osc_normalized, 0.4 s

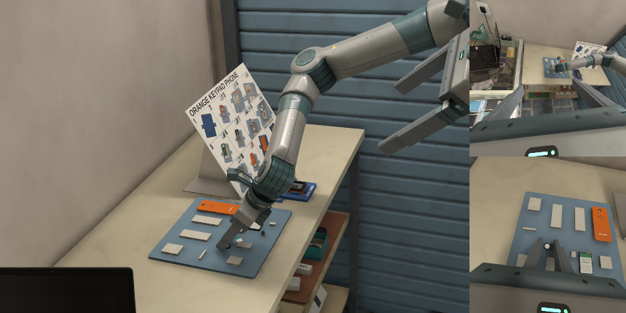R 705 -348 875, 44 -38 -82, -66 -76 0, 28. L 515 111 1360, 38 -65 -66, -61 -71 35, 128. Base. Camera 996 878 1757, -24 -86 -46, -95 30 -8

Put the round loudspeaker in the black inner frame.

[-0.001, -0.004, 0.101, 0.000, 0.000, 0.000, 0.78, 0.000, 0.000, 0.000, 0.000, 0.000, 0.000, -1.00, 0.000, 0.000, 0.000]
